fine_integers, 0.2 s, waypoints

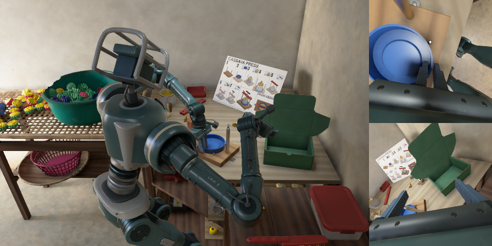R 465 -261 293, 82 33 -48, 21 -94 -28, 110. L 373 14 55, 4 -20 -98, -97 -25 1, 14. Base. Camera -399 -959 986, 48 70 -53, 81 -58 -4
46467,-26128,29258,-24296,-703,-13599,11000,37306,1366,5470,23752,-18314,2261,1363,0,0,0

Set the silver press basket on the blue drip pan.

46466,-26125,29258,-24296,-703,-13598,11000,37253,1454,5868,23751,-18322,2264,1363,-4,6,1
